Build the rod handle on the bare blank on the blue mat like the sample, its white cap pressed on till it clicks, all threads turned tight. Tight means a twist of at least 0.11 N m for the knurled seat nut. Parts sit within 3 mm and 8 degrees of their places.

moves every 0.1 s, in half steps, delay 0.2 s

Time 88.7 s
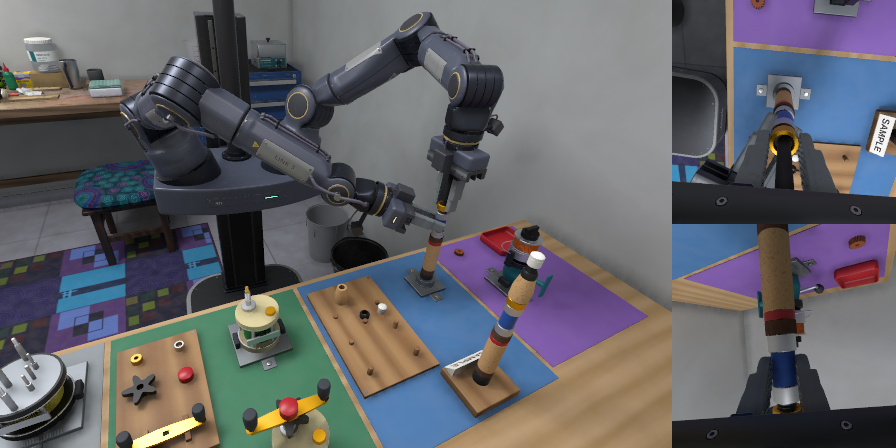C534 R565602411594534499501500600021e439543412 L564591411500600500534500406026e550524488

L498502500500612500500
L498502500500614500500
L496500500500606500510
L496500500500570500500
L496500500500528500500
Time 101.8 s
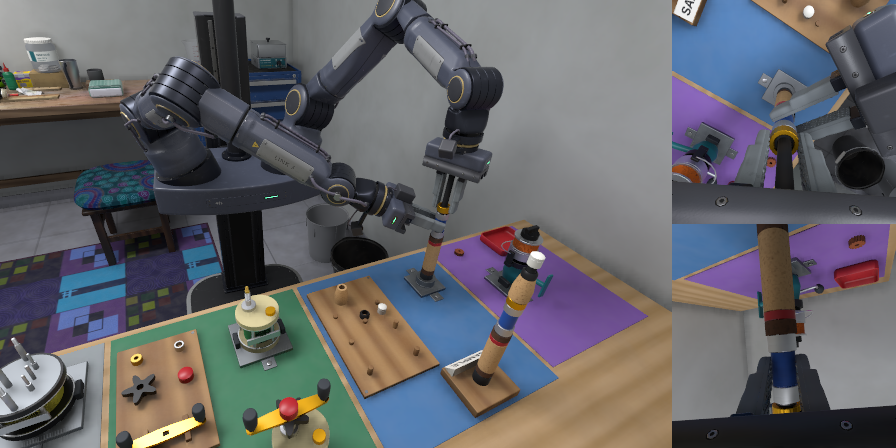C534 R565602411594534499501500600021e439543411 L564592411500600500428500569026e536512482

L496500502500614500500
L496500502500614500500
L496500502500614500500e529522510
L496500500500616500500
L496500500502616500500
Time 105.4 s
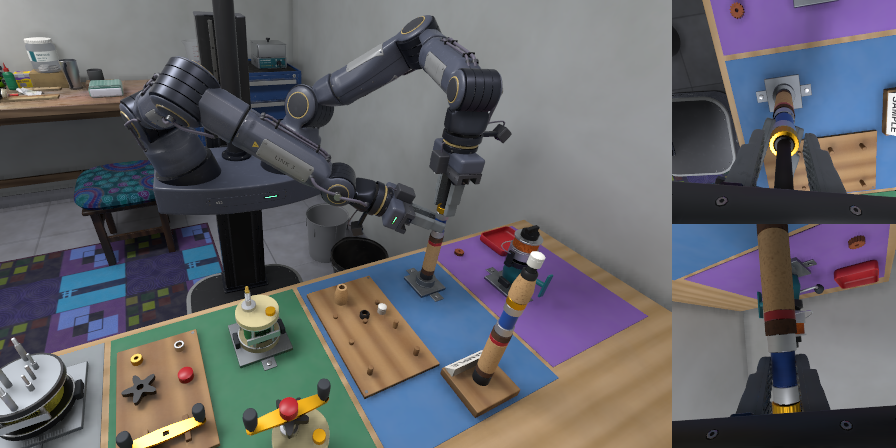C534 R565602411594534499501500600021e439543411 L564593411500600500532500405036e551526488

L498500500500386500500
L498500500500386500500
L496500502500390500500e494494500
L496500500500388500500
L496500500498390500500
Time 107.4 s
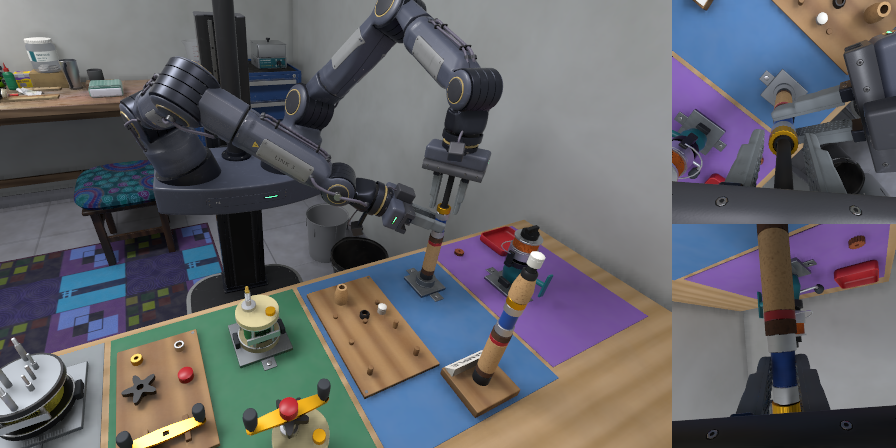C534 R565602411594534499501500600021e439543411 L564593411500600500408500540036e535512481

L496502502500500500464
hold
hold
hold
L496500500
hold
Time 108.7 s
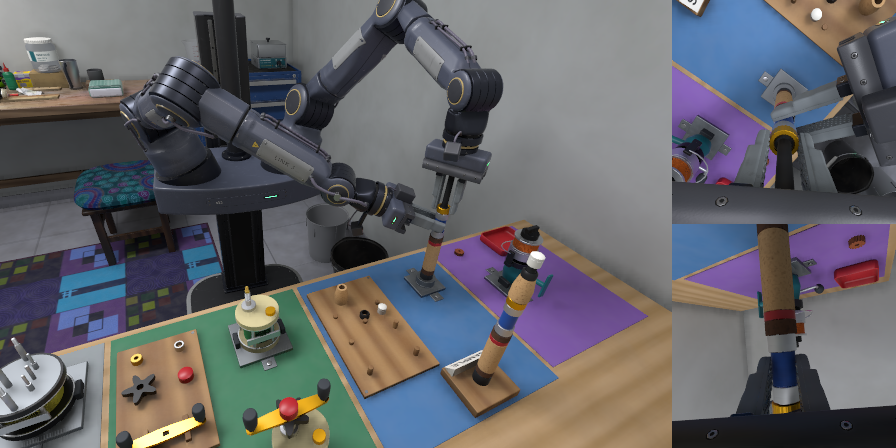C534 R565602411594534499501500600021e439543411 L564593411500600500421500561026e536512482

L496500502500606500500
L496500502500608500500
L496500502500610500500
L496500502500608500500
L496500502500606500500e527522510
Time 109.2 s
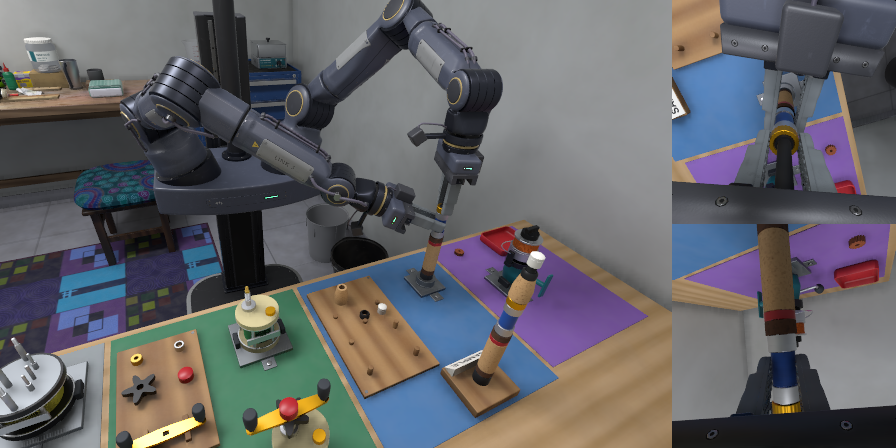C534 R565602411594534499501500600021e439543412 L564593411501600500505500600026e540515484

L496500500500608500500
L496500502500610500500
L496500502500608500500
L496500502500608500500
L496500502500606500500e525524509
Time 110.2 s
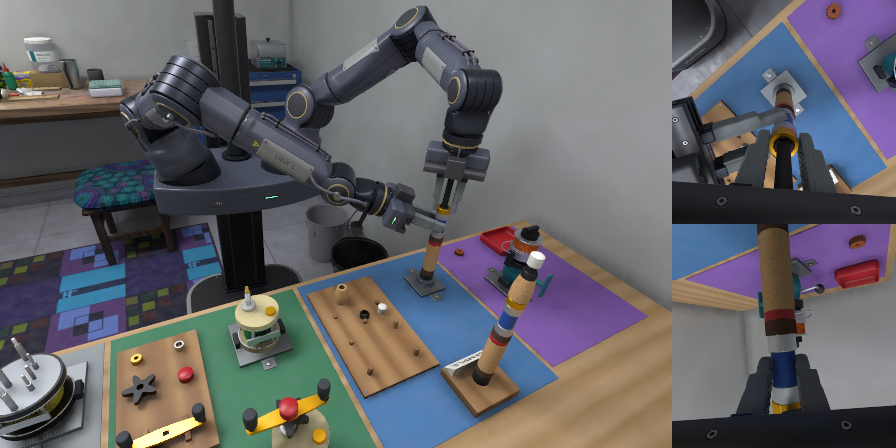C534 R565602411594534498502500600021e439543412 L564593411500600500592500461026e548522487

L496500500500568500500
L496502500500530500500
hold
hold
L496502500500522498500
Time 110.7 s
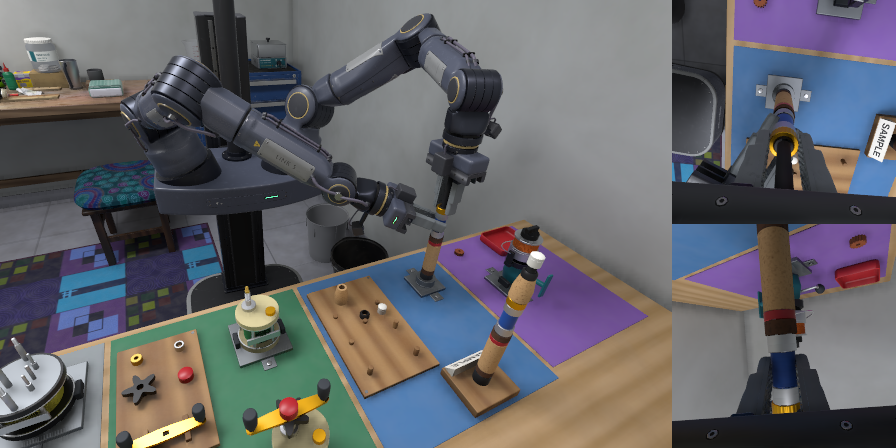C534 R565602411594534498502500600020e439543412 L564593411500600500546500411026e551525488

L496502500500540498500
L496502502500532500500
hold
hold
hold
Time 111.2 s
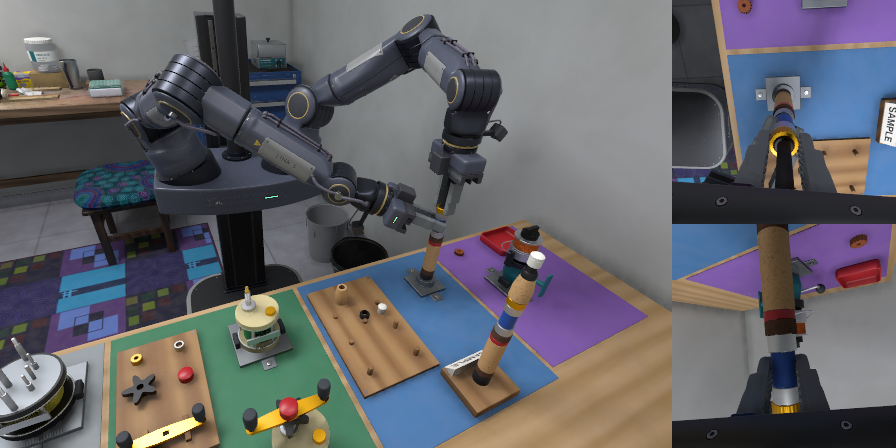C534 R565602411594534498502500600020e440542413 L564593411501600499530499405026e551525488

R494502502500498500521 L496500502502502500513
hold
hold
hold
L498500500500502500500
hold
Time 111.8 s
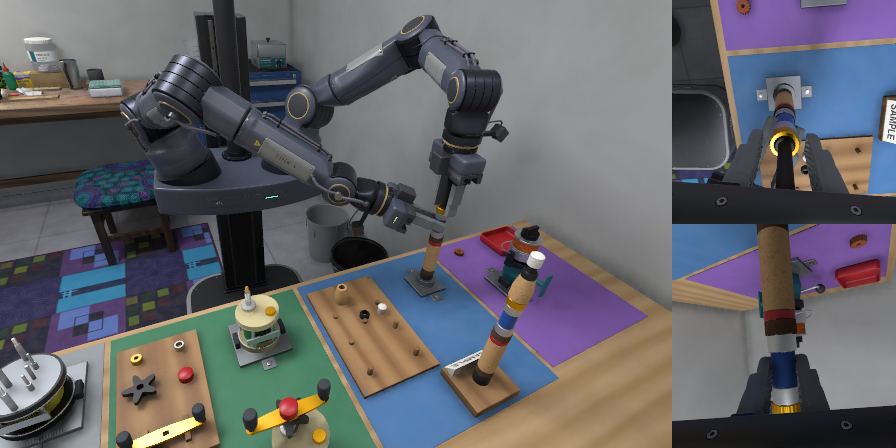C534 R565602411594534498502500600024e440542412 L564593411500600500529500404038e551525488

R496498502
hold
hold
hold
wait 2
R498498502
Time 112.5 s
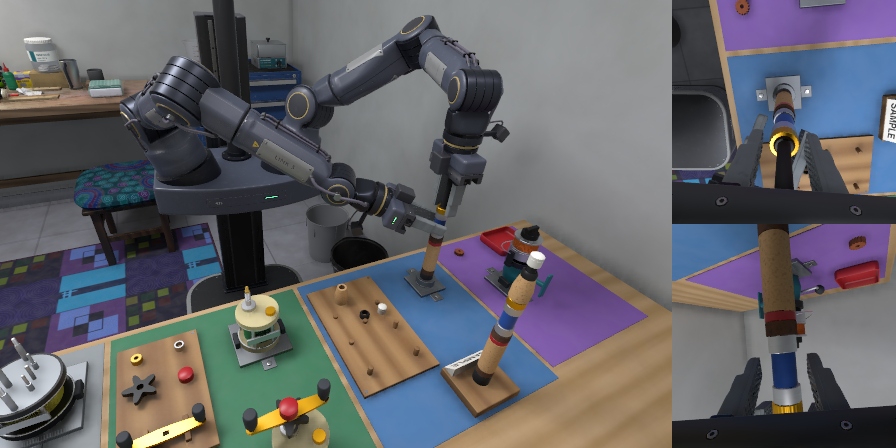C534 R565602411594534498502500600041e439543412 L564593411500600500528500404038e551526488

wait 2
R496500502
hold
R492500502 L496498500
R472496502 L496484500500492500500
R446492501 L496466500500482500500
R422486494500502500500 L496450502500474498500
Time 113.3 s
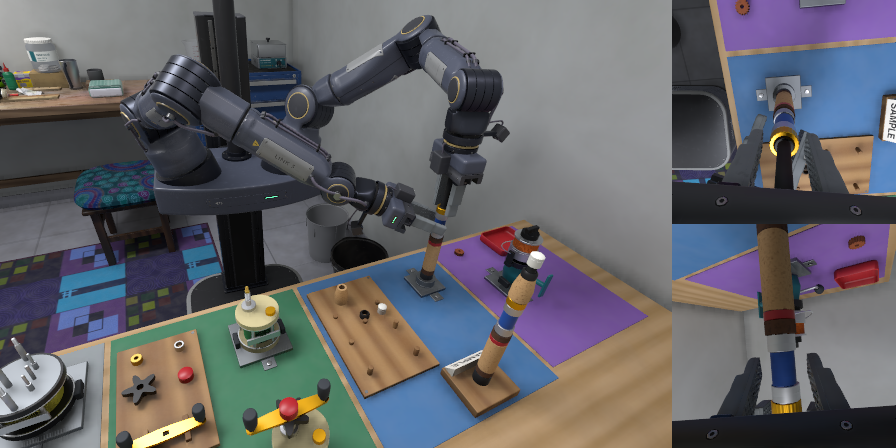C534 R564602411594534499502500600041e439542412 L564593411500600500528500404038e551526488

R407482485500506500500 L496442502500472498500
R400476470500512500500 L496436500500468500500
R397474456500518500500 L496438500500468500505e496494498
R397472450500520500500 L494446498500468500500
R397472448500520500500 L488464495500468500500
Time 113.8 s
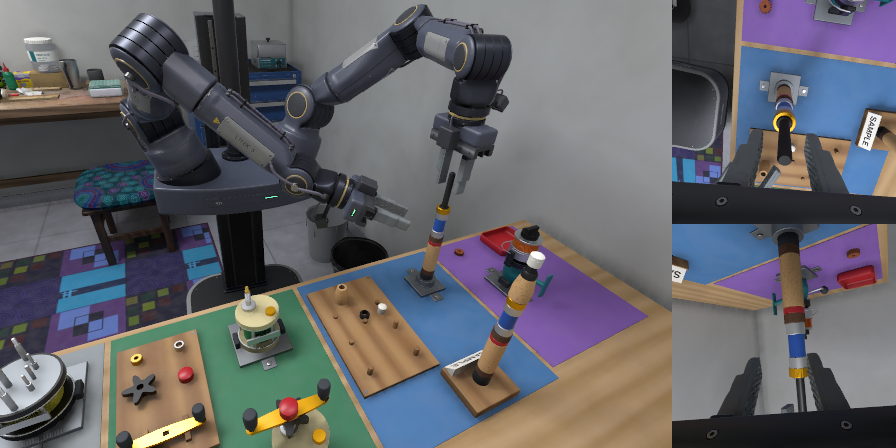C534 R543597407594534493508500600041e427529412 L564579411500600500551500414038e547521488

R397474446500520500500 L469506482500466500500
R397474446500520498500 L452546473500464500500
R397476442500520500500 L444566473500466500500
R398478440500520500500 L447562479500466500500
R400482440500522500500 L451554485500466500500
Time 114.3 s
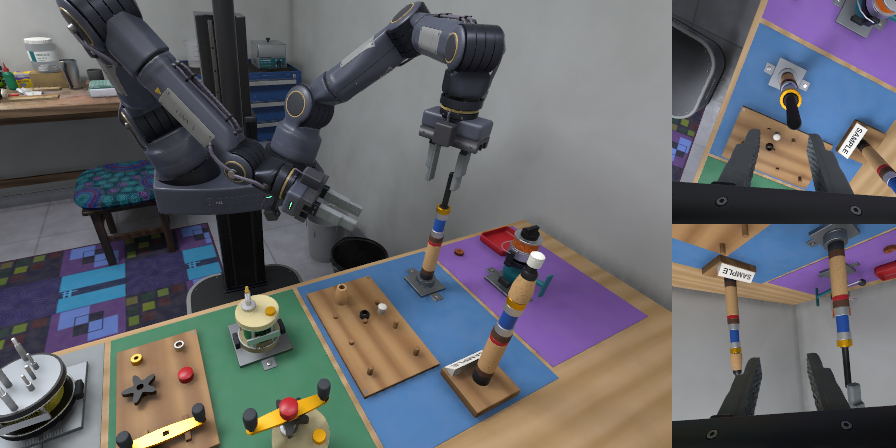C534 R516590393591534476526500597041e409515416 L557579407500600500575500433043e545520484

R398484434500524500500 L453552485500462500500
R398486432500526500500 L453554485498462500500
R400488430500526500500 L451558487498462500500
R402490430500526500500 L447560487500462500500e505518482
R402492426500526500500 L445562485500462500500
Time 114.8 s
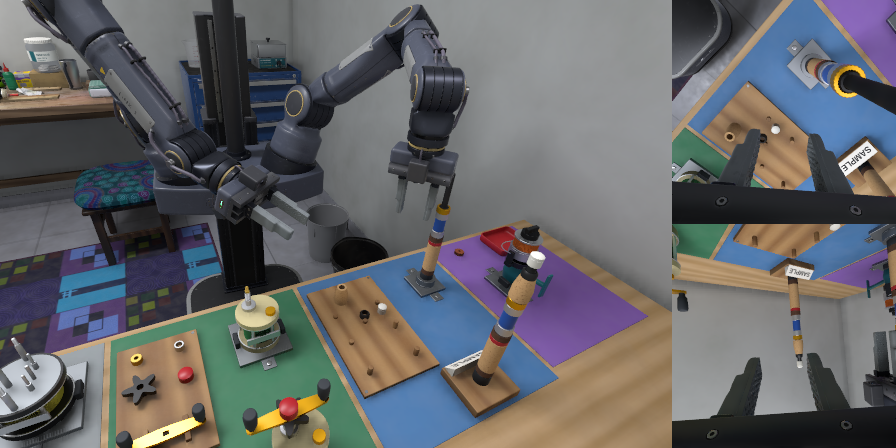C534 R491586377584534457545500589041e392508421 L545593402501600500592499461043e544521479

R406494429500524500500 L447560485500462500500
R410492433500522498500 L447562485500462500500
R429494448500518498500 L445562485498462500500
R450496463498512500500 L445562485498462500500
R471498482 L445562485500462500500
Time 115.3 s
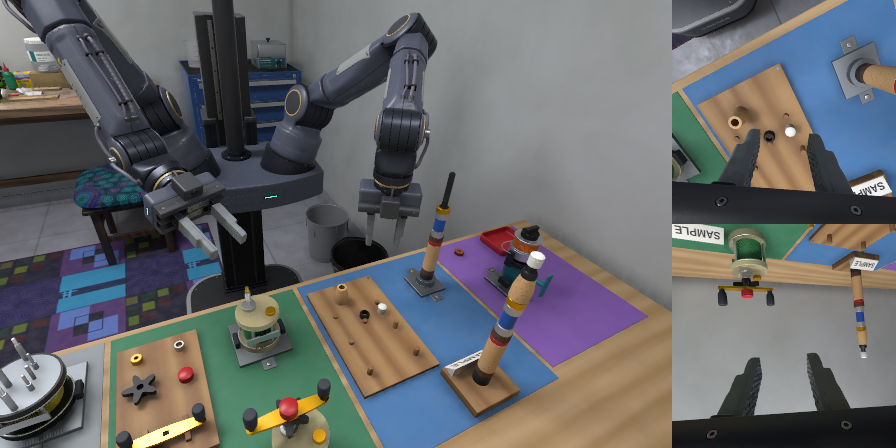C534 R467583358573534441563499577041e381506425 L532609398501600500600499494043e542524471

R488500495500502500500 L447560485500464500500
L449558487500464500500e494528468
L453552489500468500500
L465538492498476500500
L476526493498484500500
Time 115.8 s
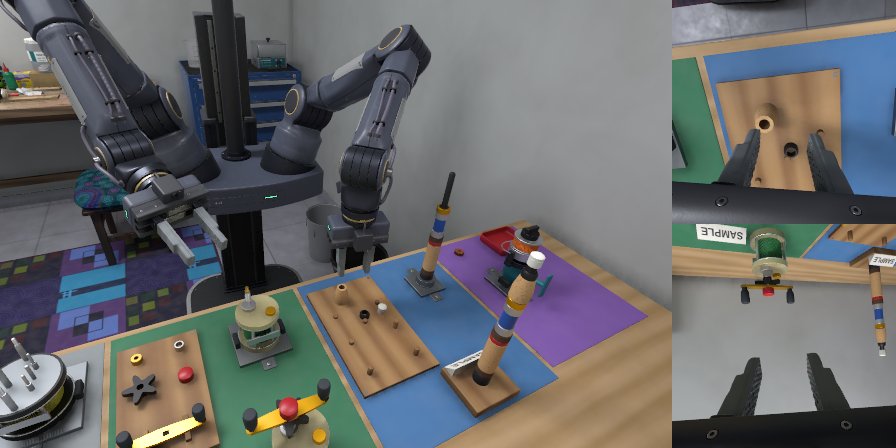C534 R463583355570534438566500575041e379506426 L518625395500600500596499527043e537529461

L488514497500490500500
L492508498
L494504500500498500500
hold
hold
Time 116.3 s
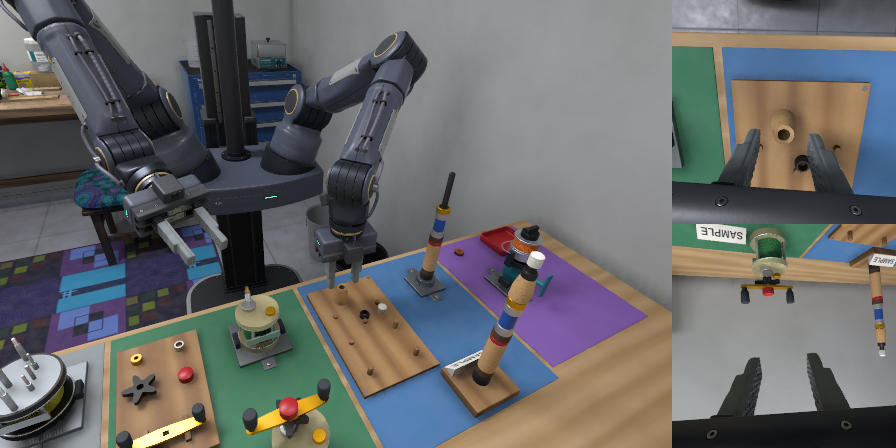C534 R463583355570534438566500575041e379506426 L514630393500600500593500538043e535532456

hold
hold
hold
L500500500
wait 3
L496520500
L496540500
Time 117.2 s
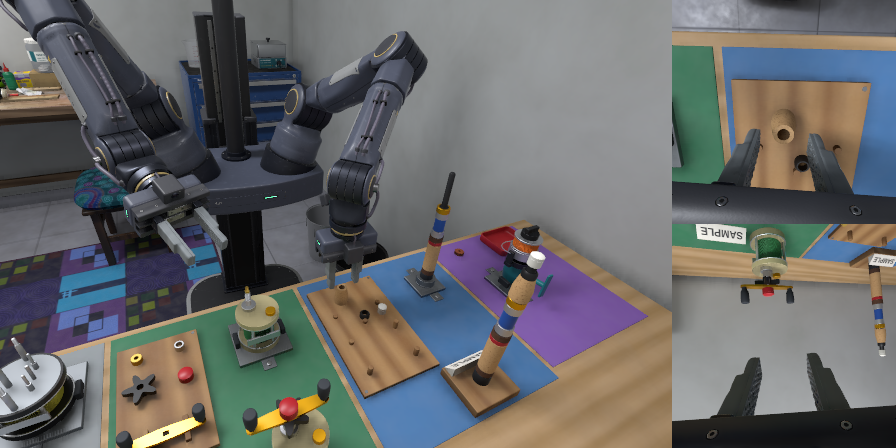C534 R463583355570534438566500575041e379506426 L514630393500600500593500538043e535532456

L498550502
L498546502
L498538502
L498528500
L498516500
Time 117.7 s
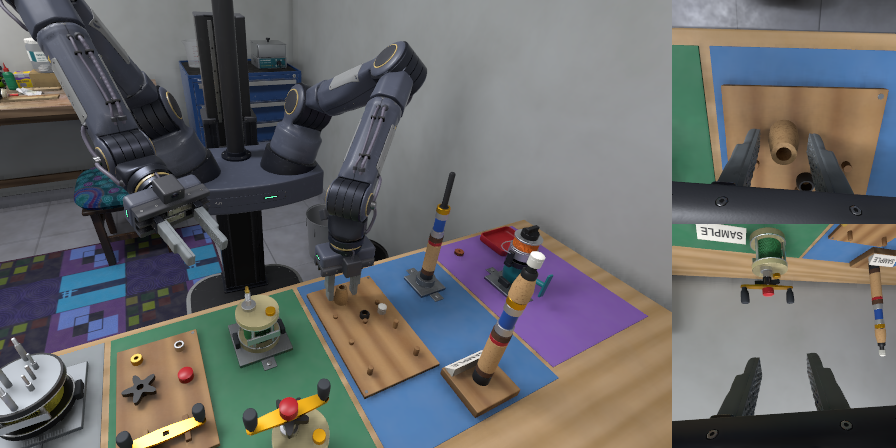C534 R463583355570534438566500575041e379506426 L514638393500600500593500538043e535536453

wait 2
L496500500500500500460
L496500500500500500460
L498500500500500500460
hold
L498500502500500500461
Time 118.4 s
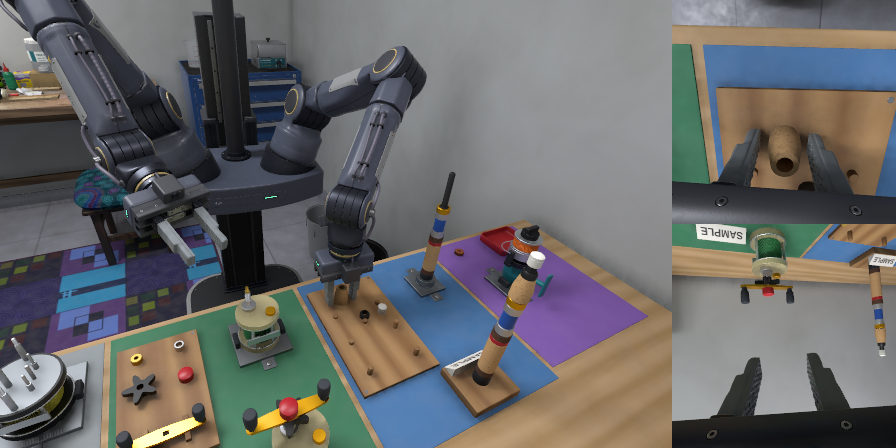C534 R463583355570534438566500575041e379506426 L514642393500600500593500538043e535538452

hold
hold
L498502500
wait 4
L498478500
L498452502e513478525
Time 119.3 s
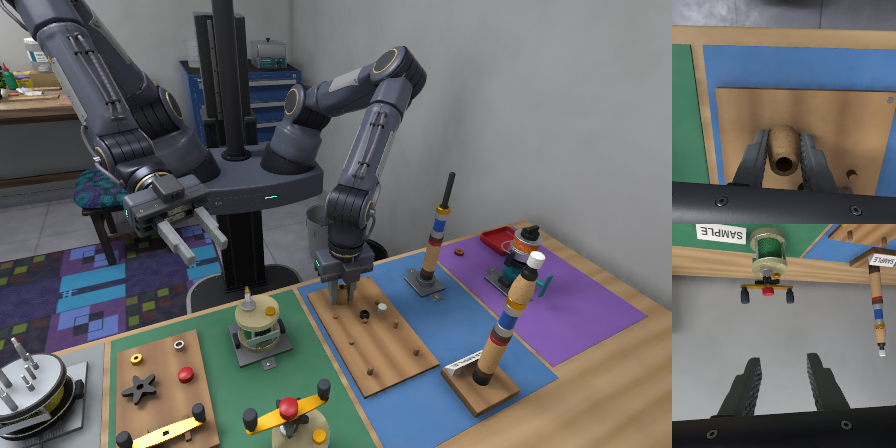C534 R463583355570534438566500575041e379506426 L514642393500600500593500538028e535538452

L504428504e514466535
L516418507e516462543
L527410510e517458551
L535404514e515456557
L541396518e513456559
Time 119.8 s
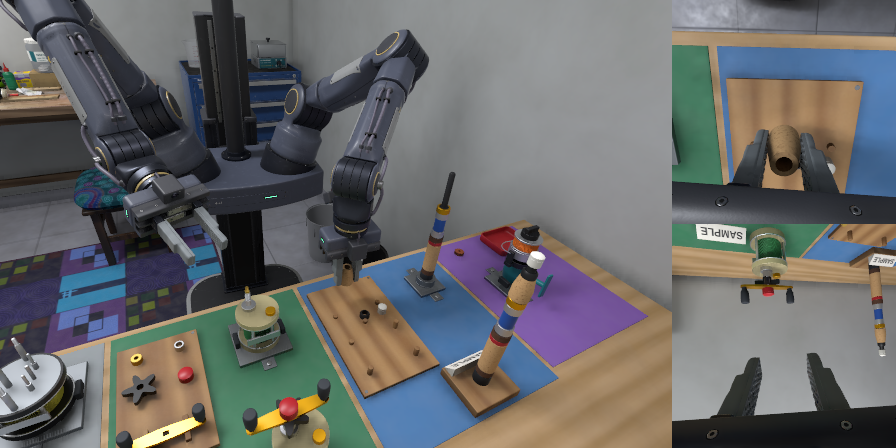C534 R463583355570534438566500575041e379506426 L517627394500600500593500538028e536531458

L539398518e511462555
L539400516e507466552
L541398516e505468550
L541398516e503472546
L543398518e502476542
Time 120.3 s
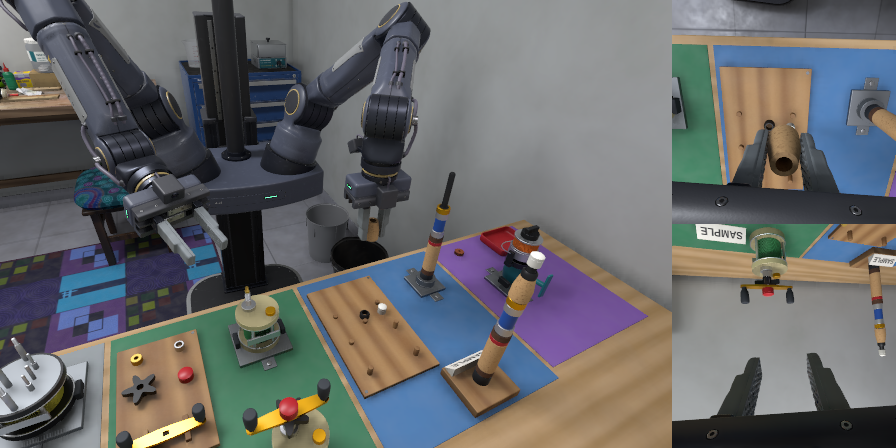C534 R463583355570534438566500575041e379506426 L528600398500600500593500538028e537520471

L549408521e504482538
L559412523e506486536
L574428528e510494531
L584444531e516500529
L586464533e520506527
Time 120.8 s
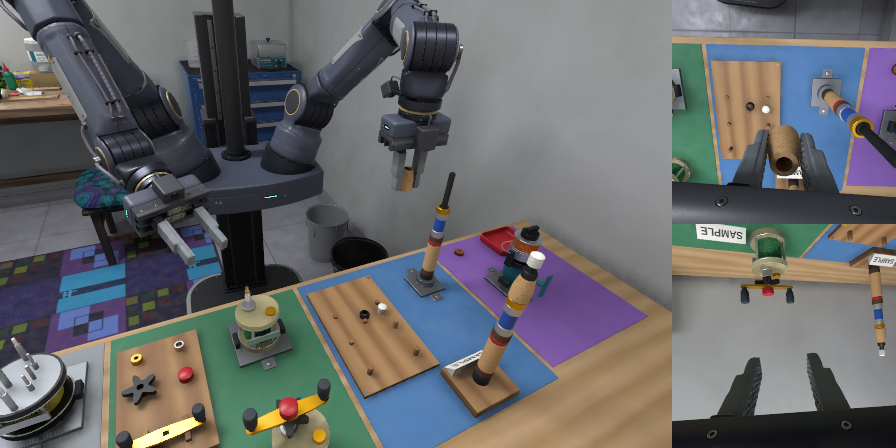C534 R463583355570534438566500575041e379506426 L542575403500600500593500538028e536513480

L580482529
L559494523500500498500
L537500516
L519500509
L508500506
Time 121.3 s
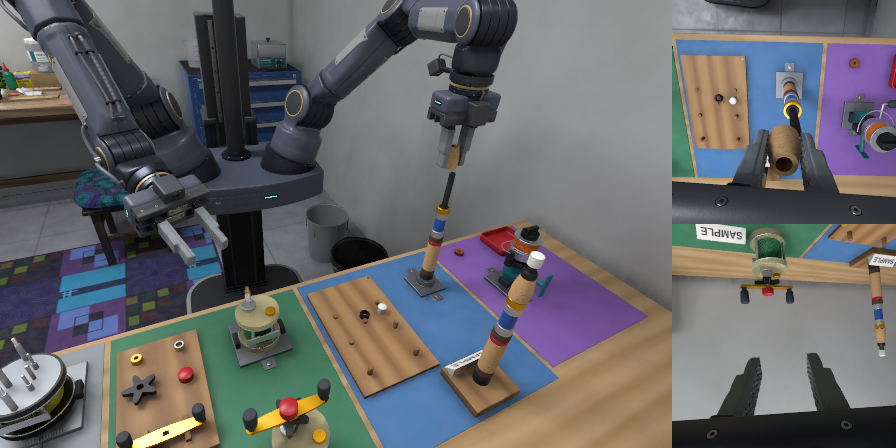C534 R463583355570534438566500575041e379506426 L561568410500600500593500538028e539514485

L502502502
hold
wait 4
L494500502
hold
hold
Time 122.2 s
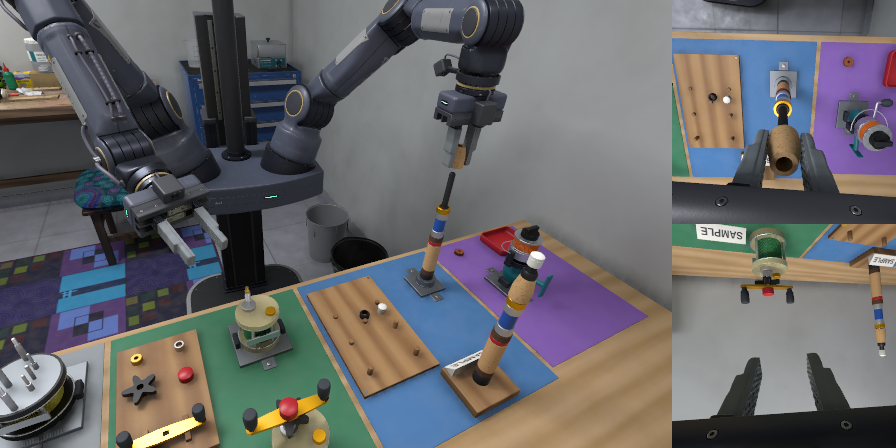C534 R463583355570534438566500575041e379506426 L564568411501600500593500538028e540514486

L496500500
hold
L496502500
L498510500
L498520500
L498522500
L496522500
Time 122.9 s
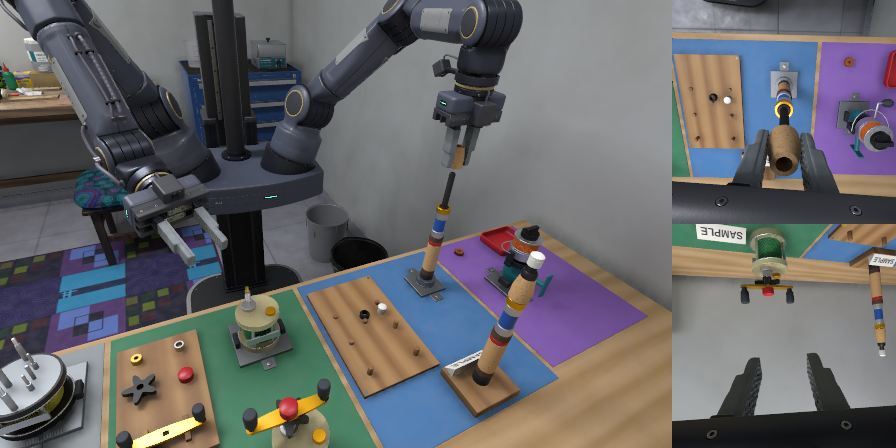C534 R463583355570534438566500575041e379506426 L564569411500600500593500538028e540514486

L496526500
L496536500
L498552502
L498564502
L498560500
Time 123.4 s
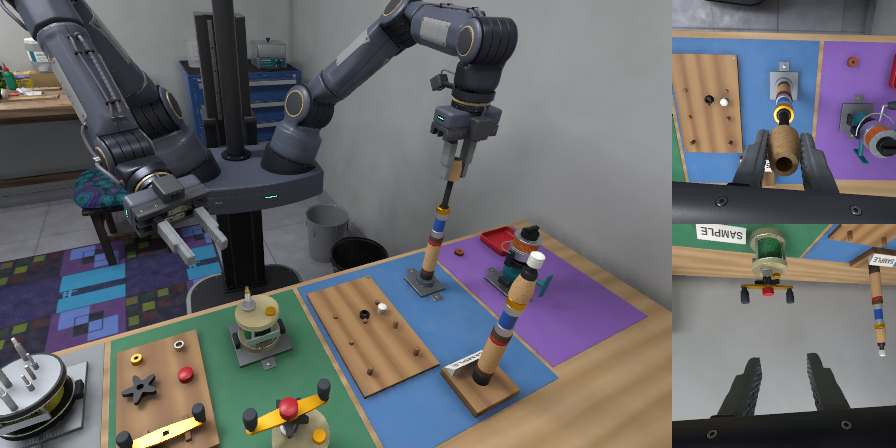C534 R463583355570534438566500575041e379506426 L564576411501600500593499538028e541515486

L496546500
L496532500
L498520502500500500513
L498510502
hold
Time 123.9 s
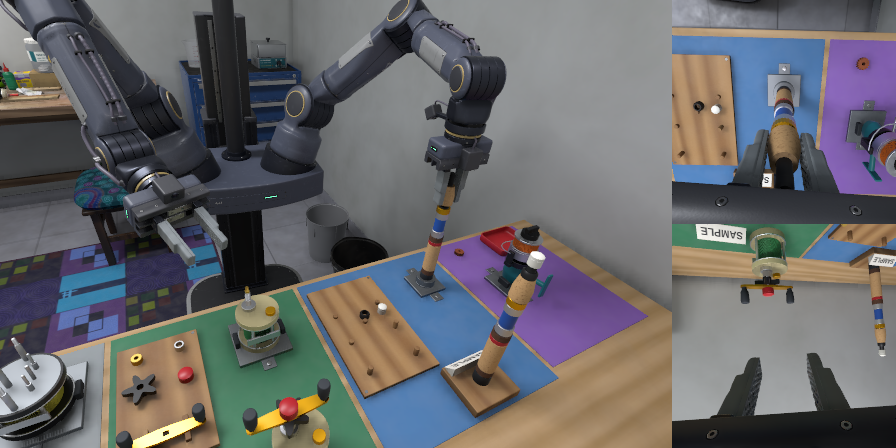C534 R463583355570534438566500575041e379506426 L564589411500600500593500538028e543517486

L496500500
L496500500
hold
hold
L496476502e506506508
L496452502
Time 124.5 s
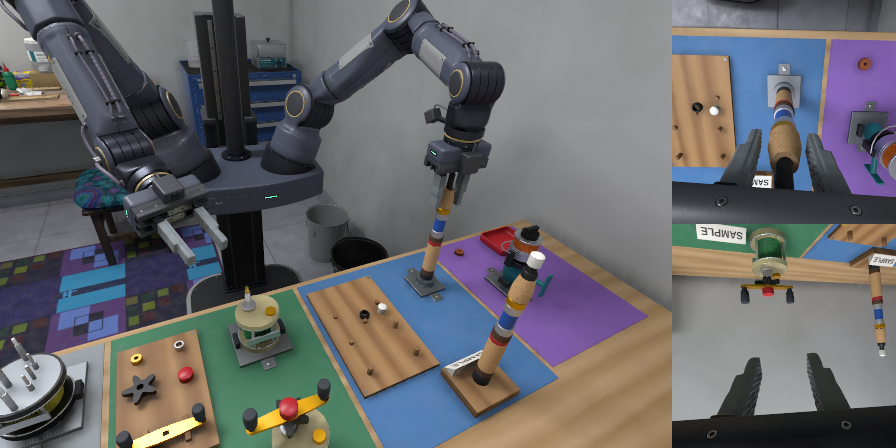C534 R463583355570534438566500575041e379506426 L564590411500600500593500538041e543517485

L496428500
L498420496500500500486
L505426478
L510446457
R496502498 L498490438
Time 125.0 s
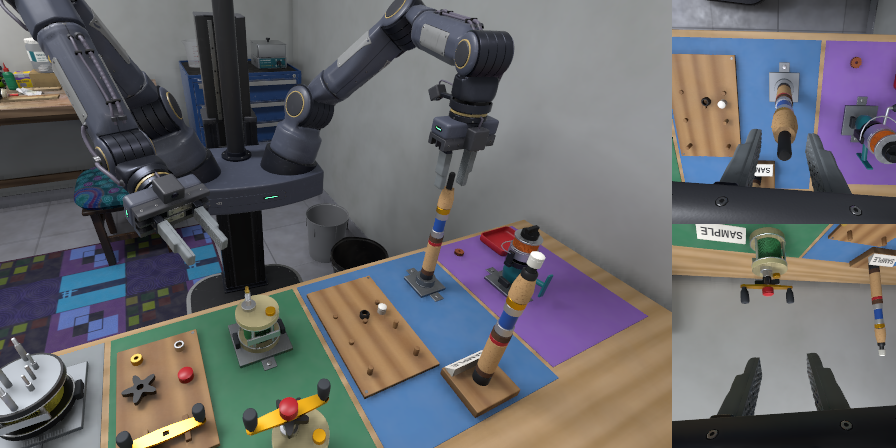C534 R463583355570534438566500575041e379506426 L564577411500600500593500538041e541515486

L480534433
L461568446
L450582463
L442590475e515522489
L441590479e515524489
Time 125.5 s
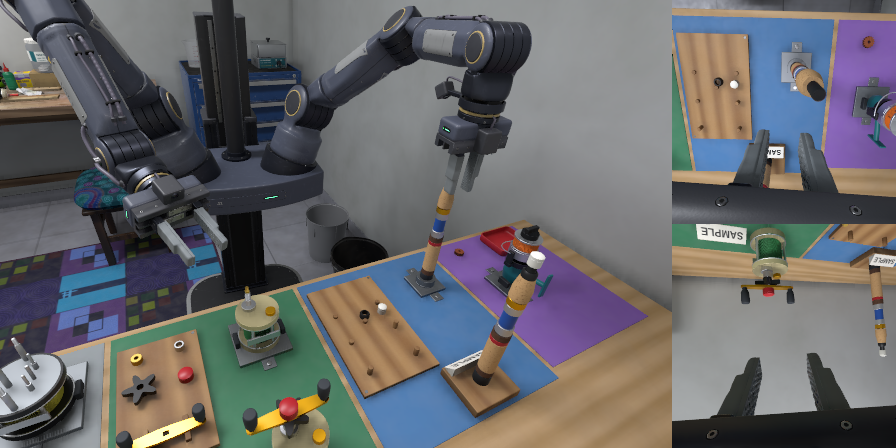C534 R463583355570534438566500575041e379506426 L561577397500600500593500538027e540522472

L439592479e511526483
L439590477e507528478
L439590479e505530474
L441590481e504534472
L439590481e500538468
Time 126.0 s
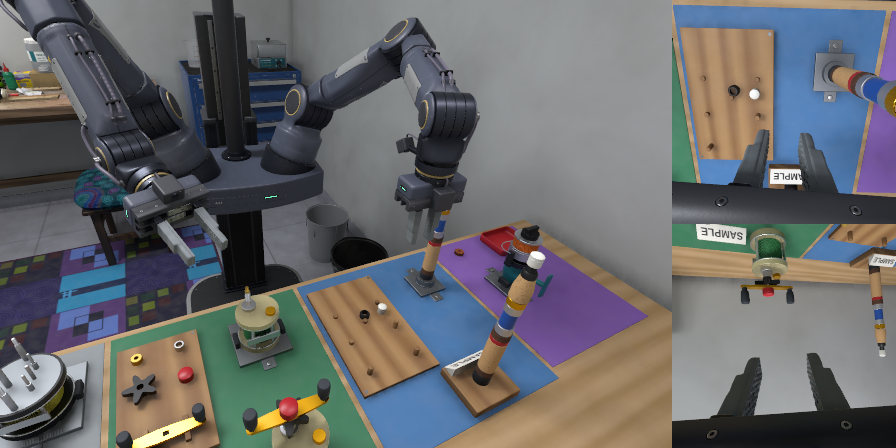C534 R463583355570534438566500575041e379506426 L547601390500600500593500538027e541527466

L439588479e498540466
L445582481e498540468
L451572485
L463556488
L477534491
